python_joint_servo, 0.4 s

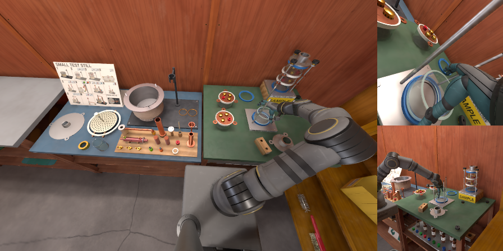R joints 65 42 30 90 30 35 -88, 506 -260 73, 9 -1 -100, 94 34 8, 81, tips 13 -28 92, 18 102 96, 4 102 97. Torso joints 508. Base. Camera 9 162 667, 54 3 -84, 6 -100 0
arm.servo_j([1.130, 0.727, 0.524, 1.572, 0.527, 0.608, -1.537])
arm.gripper.move(0.081)
arm.move_thumb(0.013, -0.028, 0.092)
arm.move_index(0.018, 0.102, 0.096)
arm.move_middle(0.004, 0.102, 0.097)
torso.move(0.508)
base.move(0.000, 0.000, 0.000)

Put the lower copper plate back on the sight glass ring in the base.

arm.servo_j([1.129, 0.703, 0.521, 1.569, 0.525, 0.629, -1.520])
arm.move_thumb(0.013, -0.025, 0.095)
arm.move_middle(0.004, 0.103, 0.097)
